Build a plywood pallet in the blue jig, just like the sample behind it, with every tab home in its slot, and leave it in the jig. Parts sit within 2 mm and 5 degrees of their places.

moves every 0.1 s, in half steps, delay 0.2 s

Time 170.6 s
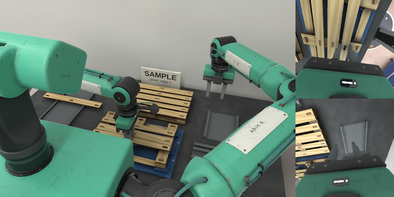C537 R566654456501600501595500470045e587591364 L481669411500600500471500404024e395611445

hold
L496498500
hold
L496498498
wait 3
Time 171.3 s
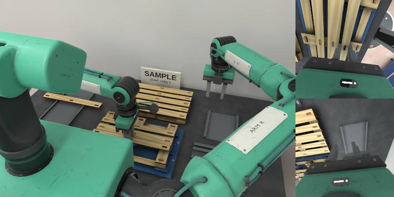C537 R566654456501600501595500470045e587591364 L480669411500600500471500404024e394611445

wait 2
L499500497
L499502497
L498504499
hold
L496502498
L496504498
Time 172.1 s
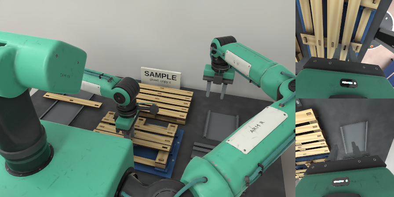C537 R566654456501600501595500470045e587591364 L481670411500600500471500404024e394611445

L496508498
L499512497
L499508497
hold
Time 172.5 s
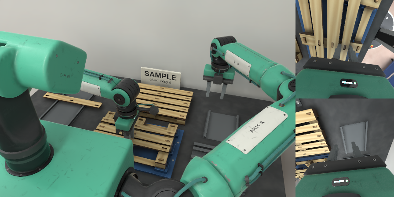C537 R566654456501600501595500470045e587591364 L480671411499600500471500404024e394612445

hold
L496504498500500500510
L496504498500500500503
L496502498
L498498499
